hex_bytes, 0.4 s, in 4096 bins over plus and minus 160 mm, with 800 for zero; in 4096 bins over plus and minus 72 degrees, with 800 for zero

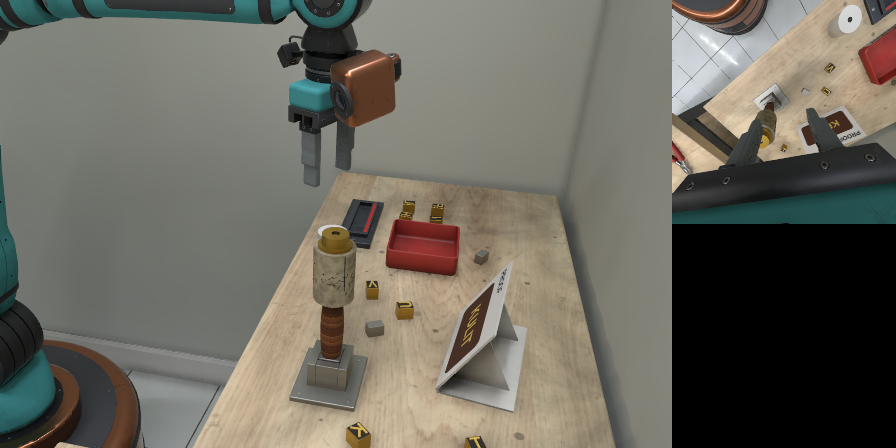R 0 324 784, 0 100 1, 58 -1 82, 60. Camera 614, 2 46 89, 100 -3 0

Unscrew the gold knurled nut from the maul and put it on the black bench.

5EE61F8347FB7F889074B
